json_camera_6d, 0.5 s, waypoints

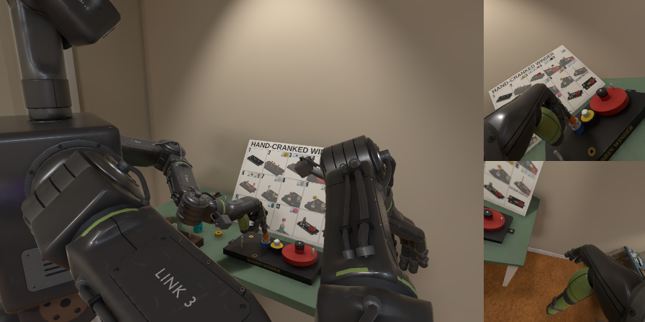R 218 179 499, 0 97 24, 84 -13 52, 96, tips 15 -12 123, 21 106 124, 4 106 125, -13 107 122, -28 104 102. L 61 186 844, 53 72 45, -66 68 -32, 0, tips 21 -44 81, 18 -44 123, 6 -43 75, -10 -40 66, -23 -39 59. Base. Camera 1264, -1 -97 -24
{"right": {"position": [0.218, 0.179, 0.499], "rotation": [-0.538, -0.204, 0.818, 0.843, -0.130, 0.522], "gripper": 0.096, "thumb": [0.015, -0.012, 0.123], "index": [0.021, 0.106, 0.124], "middle": [0.004, 0.106, 0.125], "ring": [-0.013, 0.107, 0.122], "little": [-0.028, 0.104, 0.102]}, "left": {"position": [0.061, 0.186, 0.844], "rotation": [0.537, 0.129, -0.834, -0.660, 0.680, -0.320], "gripper": 0.000, "thumb": [0.021, -0.044, 0.081], "index": [0.018, -0.044, 0.123], "middle": [0.006, -0.043, 0.075], "ring": [-0.010, -0.040, 0.066], "little": [-0.023, -0.039, 0.059]}, "base": [0.000, 0.000, 0.000]}

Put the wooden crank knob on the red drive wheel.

{"right": {"position": [0.217, 0.179, 0.498], "rotation": [-0.538, -0.203, 0.818, 0.843, -0.131, 0.522], "gripper": 0.096, "thumb": [0.015, -0.012, 0.123], "index": [0.021, 0.106, 0.124], "middle": [0.004, 0.106, 0.125], "ring": [-0.013, 0.107, 0.122], "little": [-0.028, 0.104, 0.102]}, "left": {"position": [0.061, 0.165, 0.839], "rotation": [0.535, 0.135, -0.834, -0.665, 0.675, -0.318], "gripper": 0.000, "thumb": [0.021, -0.044, 0.081], "index": [0.017, -0.047, 0.125], "middle": [0.006, -0.043, 0.074], "ring": [-0.010, -0.040, 0.066], "little": [-0.022, -0.039, 0.059]}, "base": [0.000, 0.000, 0.000]}
